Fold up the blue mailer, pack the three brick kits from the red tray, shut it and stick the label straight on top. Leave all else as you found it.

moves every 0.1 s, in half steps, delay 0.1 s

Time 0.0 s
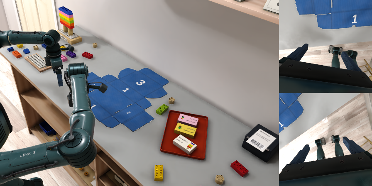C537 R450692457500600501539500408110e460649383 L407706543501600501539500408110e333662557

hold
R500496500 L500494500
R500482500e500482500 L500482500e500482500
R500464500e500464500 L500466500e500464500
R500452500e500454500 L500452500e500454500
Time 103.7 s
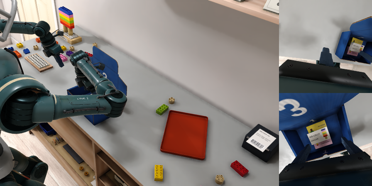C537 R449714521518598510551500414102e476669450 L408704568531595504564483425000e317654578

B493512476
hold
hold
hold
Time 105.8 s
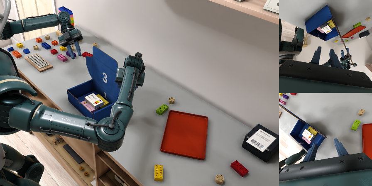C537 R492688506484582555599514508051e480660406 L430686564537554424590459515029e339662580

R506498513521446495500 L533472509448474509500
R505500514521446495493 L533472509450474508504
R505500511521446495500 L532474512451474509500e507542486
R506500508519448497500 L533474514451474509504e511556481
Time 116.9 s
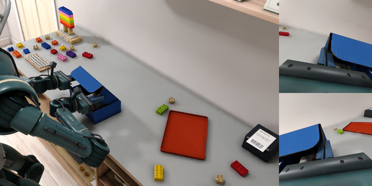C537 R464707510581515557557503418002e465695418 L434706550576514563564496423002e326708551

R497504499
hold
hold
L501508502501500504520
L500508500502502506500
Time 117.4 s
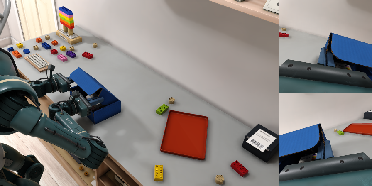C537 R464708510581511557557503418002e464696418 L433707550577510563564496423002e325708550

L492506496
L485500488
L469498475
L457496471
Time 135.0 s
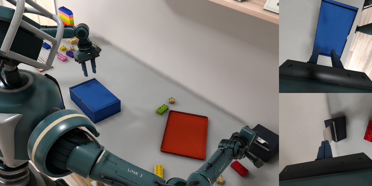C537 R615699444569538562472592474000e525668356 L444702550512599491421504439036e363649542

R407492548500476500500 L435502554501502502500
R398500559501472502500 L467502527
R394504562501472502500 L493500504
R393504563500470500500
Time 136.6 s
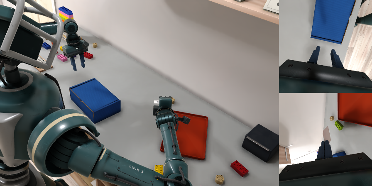C537 R525697493501538593500593462000e526673369 L431701560511599491421503439036e354648539

R394502557500472500500e505502569
R393502556500472500500
R394502555500472500500
R394502555501472502500
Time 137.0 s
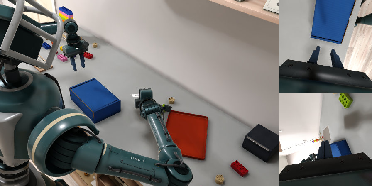C537 R504697504484538591507593463000e527674380 L431701560511599491421503439036e354648539

R392502554501470502500
R394502555500470500500e490484589
R394502555500472500500e484482591
R393502553500472500500e475484592
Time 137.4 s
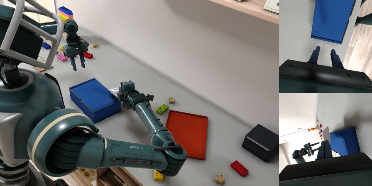C537 R482698516464537586514593466000e525673398 L431702560511599491421503439036e354648539

R395502552500472500500
R393502553500472500500
R417502542500478500500
R460500520500488500500
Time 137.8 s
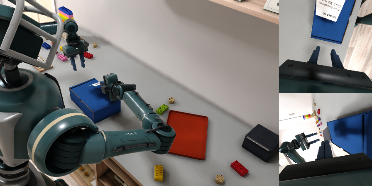C537 R456698529445537575522593470000e516674420 L431702560511599491421503439036e354648539

R492500503
hold
hold
R504528502 L524520472
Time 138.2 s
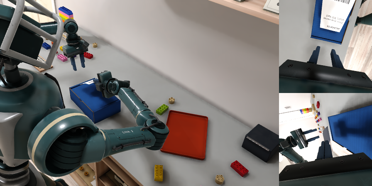C537 R453698530443537573523593470000e515674421 L431701560511599491420503439036e354648539

R508556502 L547538444
R511564495 L541534450500500500500
R511558488 L525522469
R512548485e497526481 L525530466
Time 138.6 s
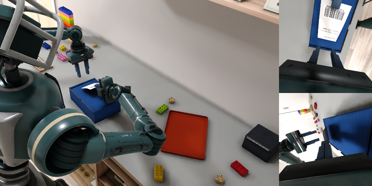C537 R455709529443537573523593470000e512683418 L438707551511599491421503439036e358650540

R513540484e499520481 L538548453
R512530489e498516487 L536552454
R506518494e497512492 L527544465
R501508497e498506497 L514536481
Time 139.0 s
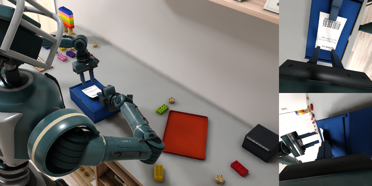C537 R457716527443537573523593471000e511687415 L445717542511599491421503439036e364654541

Re499502498 L506528494
L500516500
hold
hold
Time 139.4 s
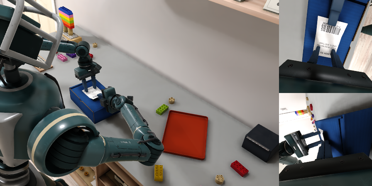C537 R458717526443537574523593471000e511687415 L446720541511599491421503439037e365655541

R500492500500500500514
R500488500
R500490500
R504496495
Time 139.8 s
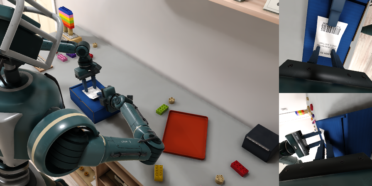C537 R457716527444537574523593471011e511686415 L446720541511599491421503439036e365655541

R519498478
R532496462 L498506501
R540486451 L502494496
R541474446 L511482488
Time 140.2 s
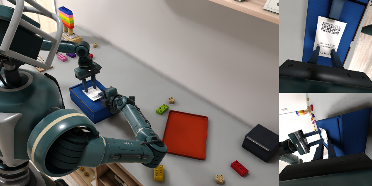C537 R461715522444537574523593471014e514686411 L446720541511599491421503439036e365655541

R544458444 L526482468
R545446441 L536494454
R546442443 L527514465
R543446446e528464442 L511524488
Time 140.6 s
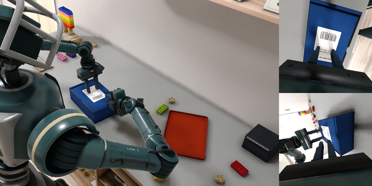C537 R470707510444537574523593471014e522681398 L451718535511599491421503439036e369655542

R525466466e517476464 L500520500
L500506500
R500502500 L502494496
L510482486
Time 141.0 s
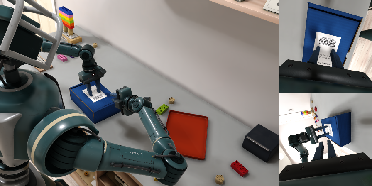C537 R476699503444538574523593471014e525677389 L452720533511599491421504439036e371656542

L526482468e531490503
L536496454
L526514468
L508524487
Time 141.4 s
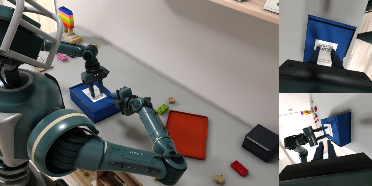C537 R476700503443537574523593471014e525677389 L458718525511599491420503439036e378656542

L500518500
hold
L498510501
hold
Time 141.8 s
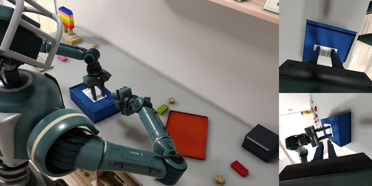C537 R476699502444537574523593471014e525677389 L458720525512599491421504439036e378657542

hold
R501500502
hold
R502500503
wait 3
R501500502500500500513 L493482507
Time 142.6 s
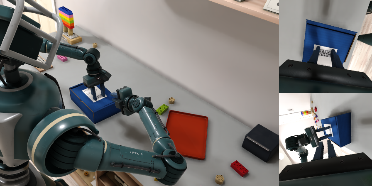C537 R476699503443537574523593471014e525677390 L458720525512599491421504439036e378657542

R501500502498500501526 L485458517
L475446534
R499500498500500500500 L462452547
L454460560
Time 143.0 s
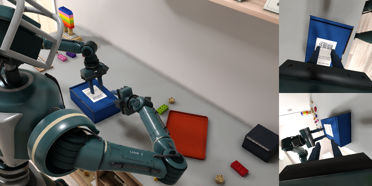C537 R476699503443538573523593470040e525677390 L453711532511599491421504439036e371653543

L448466566
L446468570
L444468571
L446468570e458478492
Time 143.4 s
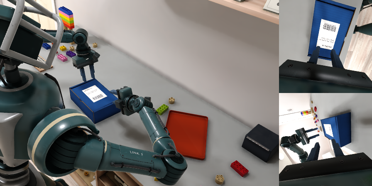C537 R476699503443538573523593470040e525677390 L443705545511599491421503439036e363651541

L445468569e462484490
L445468569e464488490
L446470570
L448468569
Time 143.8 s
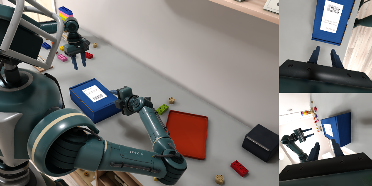C537 R476699503443538573523593470040e525677390 L430697562511599491421503439036e353647539

L450470565
L468482541
L488494515
hold
